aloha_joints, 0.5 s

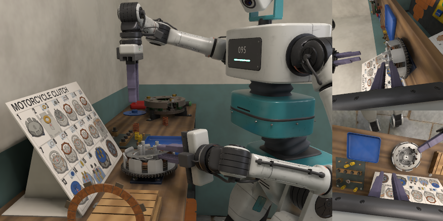R joints 106 20 -89 82 -76 99 -95, 488 -71 1040, 0 0 -100, 38 93 0, 26. L joints -2 29 -3 111 99 -60 24, 441 99 910, 36 -92 -17, -7 16 -99, 13. Torso joints 343. Base. Camera 656 900 1196, -27 -94 -20, -96 28 -2
[-0.041, 0.509, -0.049, 1.938, 1.736, -1.055, 0.413, 0.11, 1.849, 0.343, -1.552, 1.424, -1.325, 1.719, -1.652, 0.20, 0.343, 0.000, 0.000, 0.000]

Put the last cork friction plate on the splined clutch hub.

[-0.143, 0.662, 0.168, 2.006, 1.802, -1.131, 0.319, 0.15, 1.849, 0.343, -1.552, 1.424, -1.325, 1.720, -1.652, 0.20, 0.343, 0.000, 0.000, 0.000]
